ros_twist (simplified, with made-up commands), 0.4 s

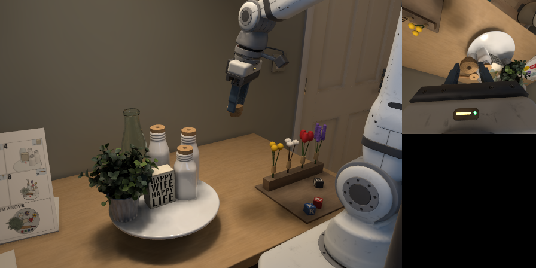R 428 50 354, 19 9 -98, -47 88 -1, 44. Base. Camera -209 559 591, 79 -49 -37, -53 -85 0

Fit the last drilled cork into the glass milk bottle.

twist: {linear: {x: 0.098, y: 0.181, z: 0.118}, angular: {x: 0.01, y: -0.05, z: -0.02}}
gripper: {position: 0.034}
cmd_vel: {linear: {x: 0.000, y: 0.000}, angular: {z: 0.000}}
